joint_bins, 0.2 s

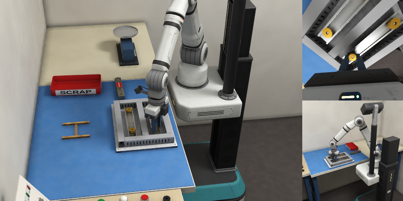R joints -59 22 113 0 44 96, 303 405 895, 0 0 -100, -61 -79 0, 23. Torso joints 431. Base. Camera 529 1731 1959, -12 -81 -57, -99 15 0

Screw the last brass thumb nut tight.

127 128 128 128 128 112 0 128 128 128 128
